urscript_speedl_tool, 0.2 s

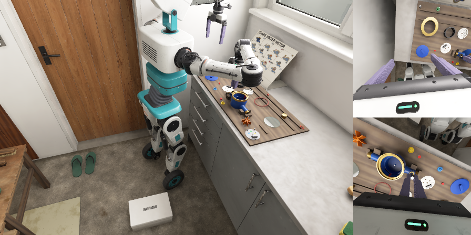R 371 701 1075, 1 100 0, -53 0 85, 12. L 268 537 1406, 0 100 0, 56 0 -83, 128. Base. Camera 1719, 1 67 74, 100 -2 0

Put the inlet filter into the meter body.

speedl(in_tool([0.000, 0.001, 0.006, 0.00, 0.00, 0.00]), a=5) # right
rq_move(237) # right
speedl(in_tool([0.000, 0.000, 0.000, 0.00, 0.00, 0.00]), a=5) # left
rq_move(0) # left
set_base([0.000, 0.000, 0.00])
